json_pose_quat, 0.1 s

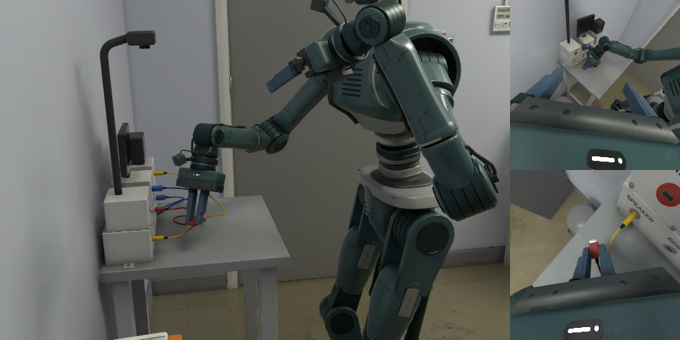R 510 24 87, 24 34 -91, 81 -58 0, 16. L 316 280 447, 45 -74 -50, -84 -54 3, 110. Base. Camera 554 1237 576, -15 -94 -29, -99 17 -2
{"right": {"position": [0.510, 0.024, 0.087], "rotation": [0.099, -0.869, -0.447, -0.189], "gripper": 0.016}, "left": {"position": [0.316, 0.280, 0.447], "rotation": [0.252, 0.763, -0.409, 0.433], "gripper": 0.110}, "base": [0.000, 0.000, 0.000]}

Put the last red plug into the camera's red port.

{"right": {"position": [0.517, 0.022, 0.096], "rotation": [0.084, -0.901, -0.377, -0.196], "gripper": 0.000}, "left": {"position": [0.315, 0.280, 0.447]}}
